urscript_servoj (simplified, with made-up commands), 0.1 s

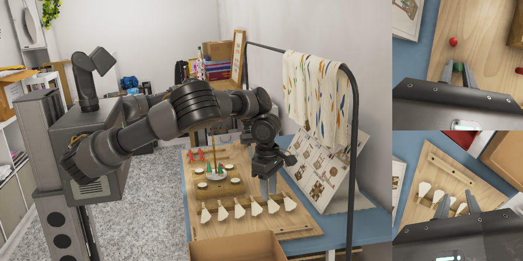R joints 119 25 -124 86 -71 27 12, 589 -263 881, 0 0 -100, -70 -71 0, 37. L joints 96 24 -117 55 -57 39 40, 672 239 766, 0 -42 -91, -100 0 0, 23. Torso joints 572. Base. Camera 349 -1137 1407, 5 95 -32, 99 -8 -11
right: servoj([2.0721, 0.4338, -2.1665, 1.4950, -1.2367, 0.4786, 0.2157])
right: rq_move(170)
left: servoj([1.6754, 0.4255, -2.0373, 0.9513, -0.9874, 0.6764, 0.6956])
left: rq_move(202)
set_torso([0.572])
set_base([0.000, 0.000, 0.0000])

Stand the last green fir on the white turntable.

right: servoj([2.0725, 0.4344, -2.1662, 1.4965, -1.2368, 0.4781, 0.2165])
left: servoj([1.6951, 0.4340, -2.0302, 0.9719, -1.0029, 0.6746, 0.7018])
left: rq_move(226)
set_base([0.000, 0.000, 0.0003])
